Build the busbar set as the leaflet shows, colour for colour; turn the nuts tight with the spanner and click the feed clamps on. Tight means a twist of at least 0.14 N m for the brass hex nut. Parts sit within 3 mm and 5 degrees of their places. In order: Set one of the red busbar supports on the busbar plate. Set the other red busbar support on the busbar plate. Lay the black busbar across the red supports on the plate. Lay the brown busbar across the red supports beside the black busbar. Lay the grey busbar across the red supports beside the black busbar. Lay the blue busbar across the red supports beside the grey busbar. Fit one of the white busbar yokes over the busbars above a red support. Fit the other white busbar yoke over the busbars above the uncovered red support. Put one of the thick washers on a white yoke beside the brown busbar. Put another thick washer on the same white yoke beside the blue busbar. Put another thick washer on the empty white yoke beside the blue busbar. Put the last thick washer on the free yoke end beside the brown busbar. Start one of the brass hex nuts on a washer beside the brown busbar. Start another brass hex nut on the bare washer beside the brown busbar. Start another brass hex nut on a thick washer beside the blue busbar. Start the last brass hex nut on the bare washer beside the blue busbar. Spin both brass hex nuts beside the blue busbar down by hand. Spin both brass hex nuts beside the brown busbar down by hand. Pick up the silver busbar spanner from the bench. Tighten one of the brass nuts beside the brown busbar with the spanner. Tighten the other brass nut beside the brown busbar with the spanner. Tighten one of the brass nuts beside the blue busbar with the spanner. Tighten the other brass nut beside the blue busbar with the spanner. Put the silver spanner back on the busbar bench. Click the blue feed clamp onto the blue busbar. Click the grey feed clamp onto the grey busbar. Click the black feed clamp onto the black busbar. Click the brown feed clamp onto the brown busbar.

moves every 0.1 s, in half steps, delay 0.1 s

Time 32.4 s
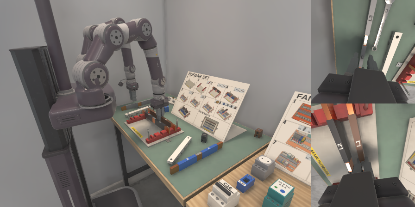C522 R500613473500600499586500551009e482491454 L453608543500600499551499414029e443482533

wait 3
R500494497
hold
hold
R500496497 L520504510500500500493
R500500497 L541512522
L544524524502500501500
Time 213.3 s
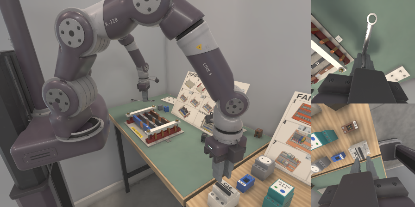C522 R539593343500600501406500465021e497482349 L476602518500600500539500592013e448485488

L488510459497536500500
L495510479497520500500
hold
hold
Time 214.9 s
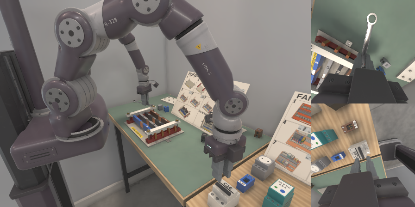C522 R540594343500600501406500465021e497482349 L477605510499600500559500581013e451487486

L478492506
hold
hold
hold
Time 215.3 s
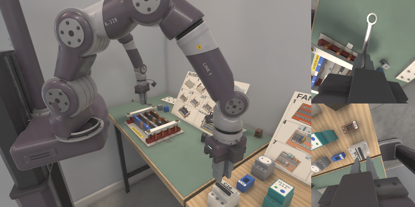C522 R539593343500600501406500465021e497482349 L474604511500600500559500581013e449486487

L504500501499506502500
L509500501497510500500
L510502500498508499500
L508504496
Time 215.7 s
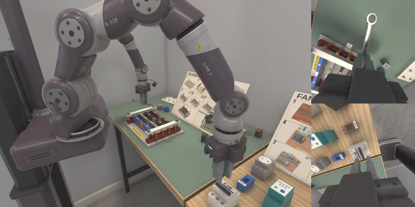C522 R540593343500600501406500465021e497482349 L476605511499600499563501577013e450487487

L509502494
L510500493
L507500493
hold
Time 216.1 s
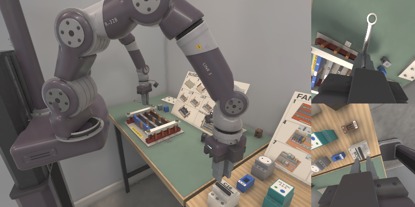C522 R540593343500600501406500465021e497482349 L479605510499600499563501577013e452488487

hold
hold
hold
L502498497
L508498496500506500500
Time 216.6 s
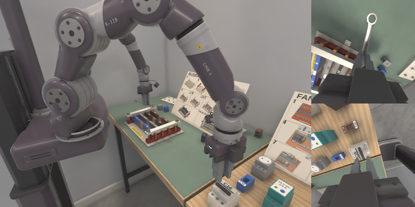C522 R539593343500600501406500465021e497482349 L479605510500600499563501578013e452488486

L515496506500532500500
L520498517500560500500
L523498519500570500500
L525498516501572498500
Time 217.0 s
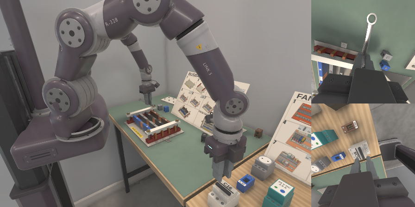C522 R540593343500600501406500465021e497482349 L483605513499600498587502549013e454490488

L527498510502572497500
L530498507501572498500
L530498502501572498500
L531498498500572497500
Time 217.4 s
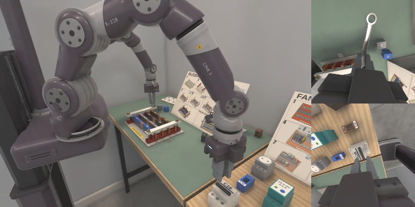C522 R540593343500600501406500465021e497482349 L490605515499600499600501496013e457493488

L530498492500574497500
L527498490500568497500
L515498493500542497500
L502498497
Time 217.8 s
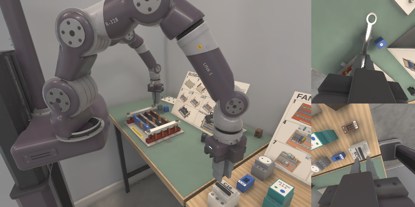C522 R540594343500600501406500465021e496481349 L496605514499600499588501452013e460495487

L498498499
L498498499500502500500
hold
hold
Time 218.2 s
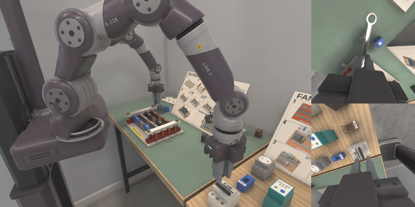C522 R540593343500600501406500465021e497482349 L496605514499600499587501452013e460495487

L494498501500494500500
L493498503500490500500
L496498509500492500500
L500498517
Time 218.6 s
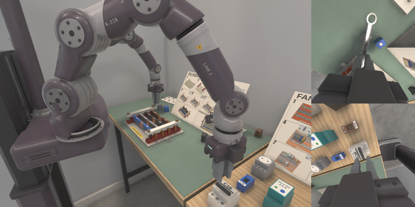C522 R539593343500600501406500465021e497482349 L496605515499600499590501456013e460495487

L499498514
hold
hold
hold
L500494507501502498500
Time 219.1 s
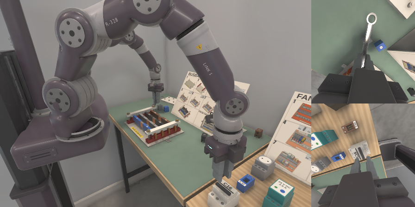C522 R540593343500600501406500465021e497482349 L496605517499600499590501456013e460496488

L498488516501498498500
L487476511501480498500
L473466500501456498500
L455476490498428499500
